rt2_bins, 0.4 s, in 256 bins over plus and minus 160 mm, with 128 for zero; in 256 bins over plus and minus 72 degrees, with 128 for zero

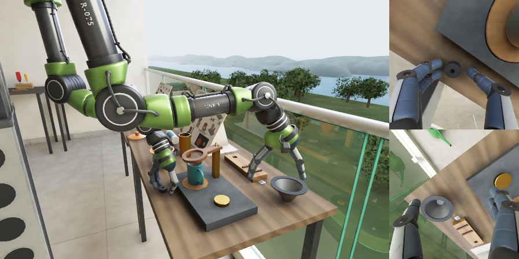R 518 -411 139, 0 1 -100, -74 68 1, 126, tips 0 -75 146, 12 74 146, -12 74 146. L 308 -104 21, -3 10 -99, 29 -95 -10, 46, tips 0 32 146, 12 -31 147, -12 -31 147. Base. Camera -18 -744 471, 56 77 -31, 80 -59 -1

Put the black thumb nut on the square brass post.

0 128 128 128 128 128 128 0 128 128 128 128 128 128 128 128 128 128 128 128 128 128 128 188 128 124 128 128 134 128 128 134 128 128 128 128
